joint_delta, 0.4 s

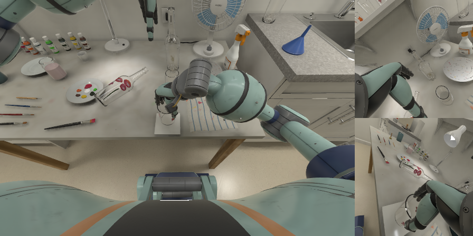R joints 52 21 -60 128 40 -93 40, 411 36 107, -1 1 -100, 73 68 0, 67, tips 14 10 124, 20 95 127, 4 89 126, -12 89 122. L joints 95 27 -70 97 62 -97 63, 596 77 301, 0 0 -100, -100 0 0, 96, tips 15 12 123, 21 -106 124, 4 -106 125, -13 -107 122. Torso joints 309. Camera 118 0 491, 55 0 -83, -1 -100 0

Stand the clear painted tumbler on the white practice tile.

R484504487501481515497485t499514499i500498501m500491499r500500500
